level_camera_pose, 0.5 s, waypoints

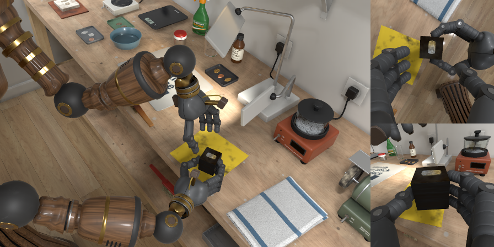R 99 795 612, 47 9 88, 88 0 -47, 44, tips 0 -32 145, 23 29 146, 0 29 146, -23 29 146. L 77 704 638, 30 94 -16, -47 0 -88, 70, tips 0 46 145, 23 -42 147, 0 -42 147, -23 -42 147. Camera 1820, 3 72 70, 100 -4 0
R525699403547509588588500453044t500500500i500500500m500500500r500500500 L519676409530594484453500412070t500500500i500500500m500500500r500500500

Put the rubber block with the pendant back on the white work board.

R525699403547509588588500453029t500513497i500493498m500492499r500493499 L522684408530594484453500412055t500492500i500504500m500505500r500504500
